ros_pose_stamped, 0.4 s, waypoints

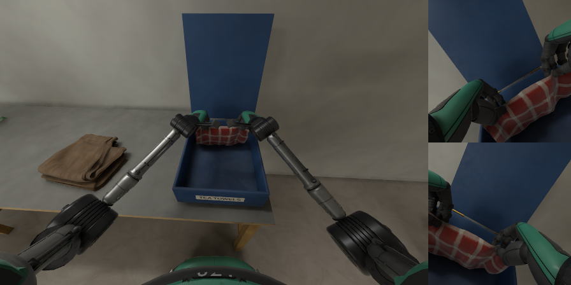R 617 -120 161, 38 15 -91, 92 -8 38, 0, tips 17 49 121, 29 56 125, 5 58 126, -12 50 119, -27 53 109. L 626 35 156, 35 -21 -92, -93 8 -37, 0, tips 18 -42 123, 22 -57 126, 4 -54 124, -12 -47 120, -28 -51 109. Base. Head 0 42. Camera 107 0 578, 71 0 -71, 0 -100 0
right_pose: {position: {x: 0.6167, y: -0.1198, z: 0.1606}, orientation: {x: 0.708, y: 0.674, z: 0.195, w: 0.080}}
right_gripper: {position: 0.0000}
right_thumb: {thumb_x: 0.0166, thumb_y: 0.0486, thumb_z: 0.1213}
right_index: {index_x: 0.0287, index_y: 0.0561, index_z: 0.1255}
right_middle: {middle_x: 0.0047, middle_y: 0.0579, middle_z: 0.1260}
right_ring: {ring_x: -0.0123, ring_y: 0.0502, ring_z: 0.1192}
right_little: {little_x: -0.0275, little_y: 0.0533, little_z: 0.1094}
left_pose: {position: {x: 0.6259, y: 0.0353, z: 0.1560}, orientation: {x: -0.648, y: 0.733, z: -0.196, w: 0.063}}
left_gripper: {position: 0.0000}
left_thumb: {thumb_x: 0.0178, thumb_y: -0.0420, thumb_z: 0.1232}
left_index: {index_x: 0.0222, index_y: -0.0570, index_z: 0.1263}
left_middle: {middle_x: 0.0037, middle_y: -0.0544, middle_z: 0.1242}
left_ring: {ring_x: -0.0119, ring_y: -0.0470, ring_z: 0.1196}
left_little: {little_x: -0.0278, little_y: -0.0508, little_z: 0.1089}
base: {forward: 0.0000, left: 0.0000, turn_left: 0.000}
head: {pan: 0.001, tilt: 0.733}

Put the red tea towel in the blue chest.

right_pose: {position: {x: 0.5287, y: -0.1133, z: 0.0754}, orientation: {x: 0.697, y: 0.671, z: 0.225, w: 0.116}}
right_thumb: {thumb_x: 0.0203, thumb_y: 0.0756, thumb_z: 0.1045}
right_index: {index_x: 0.0194, index_y: 0.0366, index_z: 0.1165}
right_middle: {middle_x: 0.0050, middle_y: 0.0462, middle_z: 0.1204}
right_ring: {ring_x: -0.0123, ring_y: 0.0500, ring_z: 0.1191}
right_little: {little_x: -0.0274, little_y: 0.0532, little_z: 0.1094}
left_pose: {position: {x: 0.5387, y: 0.0422, z: 0.0710}, orientation: {x: -0.638, y: 0.728, z: -0.230, w: 0.097}}
left_thumb: {thumb_x: 0.0206, thumb_y: -0.0752, thumb_z: 0.1038}
left_index: {index_x: 0.0191, index_y: -0.0328, index_z: 0.1151}
left_middle: {middle_x: 0.0046, middle_y: -0.0454, middle_z: 0.1199}
left_ring: {ring_x: -0.0114, ring_y: -0.0468, ring_z: 0.1191}
left_little: {little_x: -0.0278, little_y: -0.0507, little_z: 0.1089}
head: {pan: -0.001, tilt: 0.733}
